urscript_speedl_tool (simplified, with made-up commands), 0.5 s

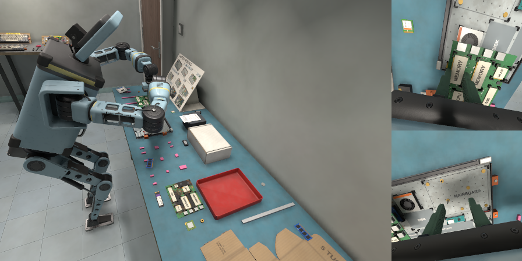R -175 629 1024, -6 100 -2, 43 0 -90, 48. L -245 630 1214, -1 100 0, -90 -1 -43, 23. Base. Camera 713, 5 58 81, 100 -9 0

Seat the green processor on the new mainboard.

right: speedl(in_tool([-0.010, 0.282, -0.010, 0.00, -0.13, 0.01]), a=5)
right: rq_move(144)
left: speedl(in_tool([0.189, -0.054, 0.025, 0.00, 0.00, 0.00]), a=5)
left: rq_move(255)
set_base([0.000, 0.000, 0.000])
